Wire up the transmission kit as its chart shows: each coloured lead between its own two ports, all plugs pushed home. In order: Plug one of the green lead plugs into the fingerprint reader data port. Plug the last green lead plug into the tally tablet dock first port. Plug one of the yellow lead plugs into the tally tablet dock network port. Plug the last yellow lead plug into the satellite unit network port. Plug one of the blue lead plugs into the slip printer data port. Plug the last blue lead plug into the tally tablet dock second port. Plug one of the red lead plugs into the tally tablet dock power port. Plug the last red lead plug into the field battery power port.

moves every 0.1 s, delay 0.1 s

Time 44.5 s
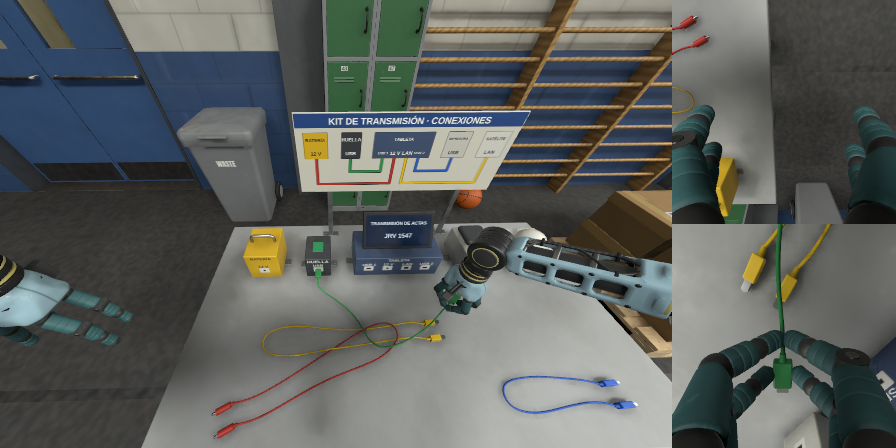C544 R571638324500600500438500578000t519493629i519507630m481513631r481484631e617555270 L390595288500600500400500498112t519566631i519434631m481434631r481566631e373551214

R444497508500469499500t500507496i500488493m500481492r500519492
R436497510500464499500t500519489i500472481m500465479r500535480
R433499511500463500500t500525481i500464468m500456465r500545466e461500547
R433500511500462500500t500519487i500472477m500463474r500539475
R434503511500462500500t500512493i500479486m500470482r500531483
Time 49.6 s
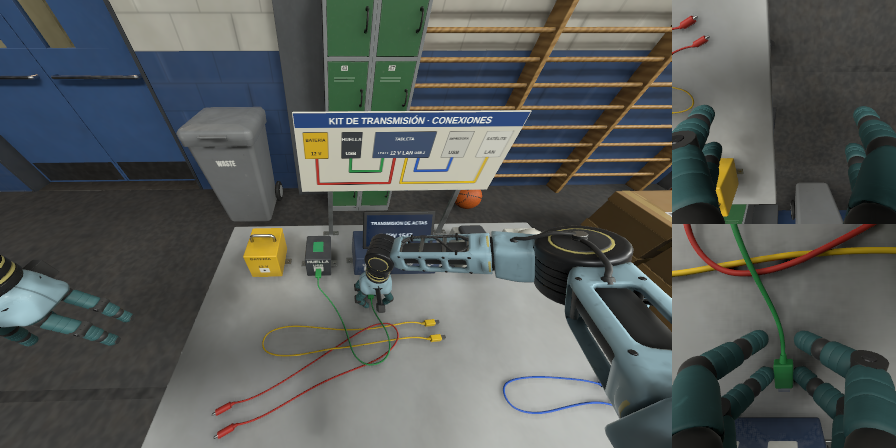C544 R523654333500600501400500497033t519474631i519523630m481519631r481481631e584565300 L390595288500600500400500498112t519566631i519434631m481434631r481566631e374551214

R501497499t500500501i500502501m500503500r500497500
R501492499t500502500
R501483499499501500500t500503500i500498500m500499500r500501500
R501472500i500498500
R500470499i500498500
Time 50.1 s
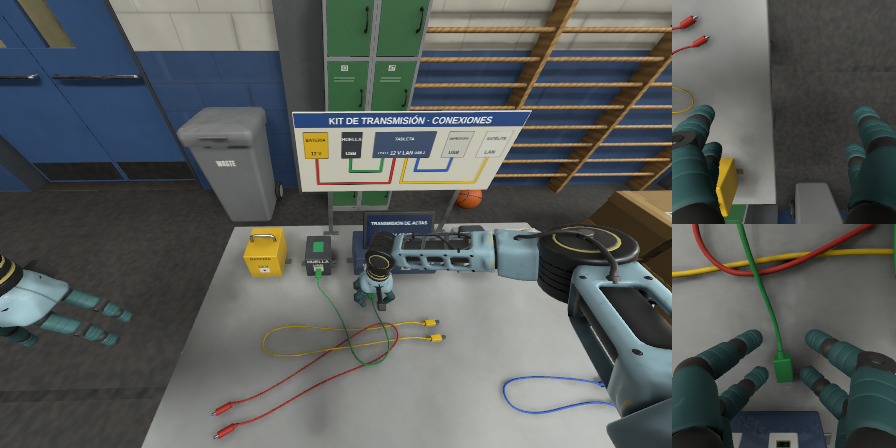C544 R523650333500600500400500497033t519476631i519525631m481522631r481478631e585563300 L390595288500600500400500498112t519566631i519434631m481434631r481566631e374551214

R500478500t500501500i500498500
R501490499t500501500
hold
Rt500501500i500499500
hold
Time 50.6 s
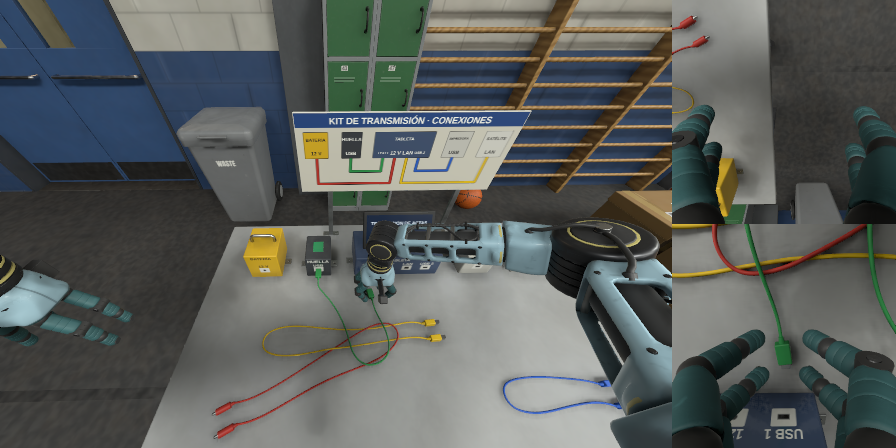C544 R523644333501600500400501497029t519477631i519523631m481522631r481478631e586561299 L390595288500600500400500498112t519566631i519434631m481434631r481566631e374551214

R501501499500499500500t500501500i500498500e498498501
R501509499500496500500i500499500e497501501
R502518500500493501500e494506502
R502524499500491501500
R503524500500491501500
R502519499500492500500
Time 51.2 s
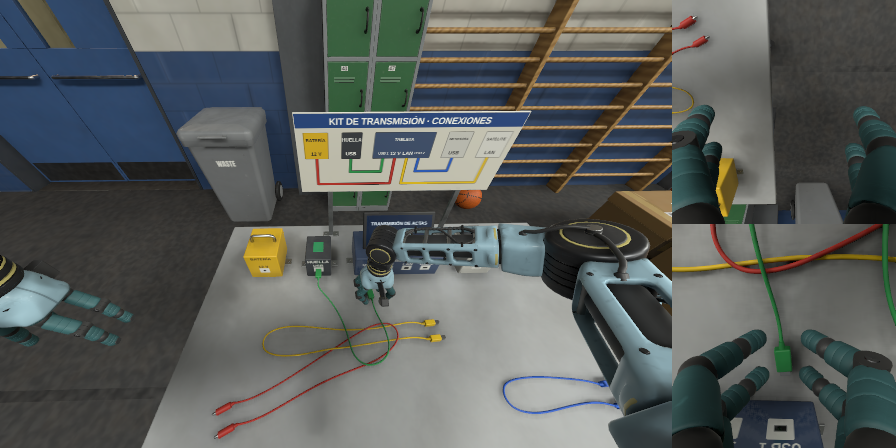C544 R524650333500600500401500490028t519478631i519522631m481522631r481478631e585563300 L390595288500600500400500498112t519566631i519434631m481434631r481566631e374551214

R502514499500494500500
hold
R501504499
R501501499
hold
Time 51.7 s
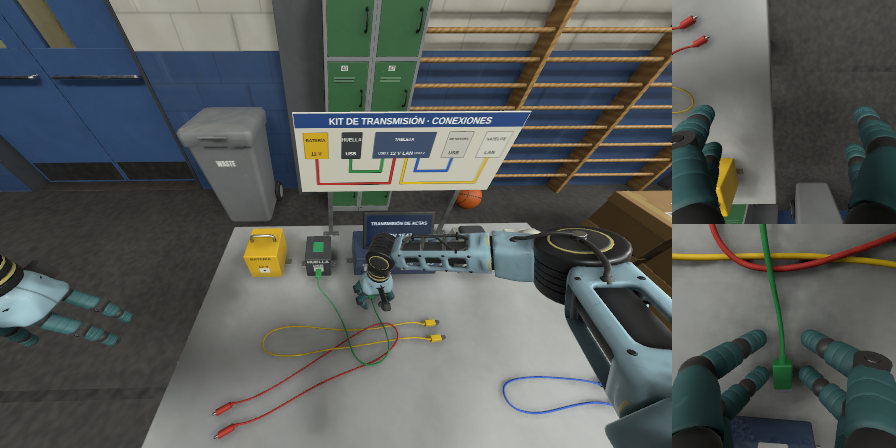C544 R524655333500600500401500483027t519478631i519522631m481522631r481478631e584565300 L390595288500600500400500498112t519566631i519434631m481434631r481566631e374551214

Rt500502500i500497500m500497500r500503500
Rt500505499i500492498m500492498r500508498
Rt500513496i500480493m500480493r500520493
Rt500523490i500466482m500466482r500533482
Rt500527485i500462473m500460472r500539472
Rt500519489i500474480r500539472
